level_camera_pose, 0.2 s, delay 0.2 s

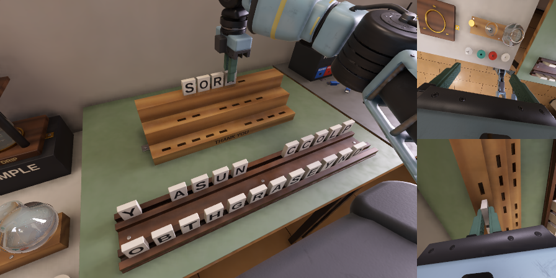R 62 279 533, -1 100 0, 40 1 -92, 11. L -462 171 20, 0 100 0, 91 0 41, 110. Base. Head -24 46. Camera 1288, 0 72 69, 100 0 0
R516570383499600500540501408011 L384543255500600500591500541110 B500500500 E500500

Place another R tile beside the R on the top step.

R516570383500600501540501408024
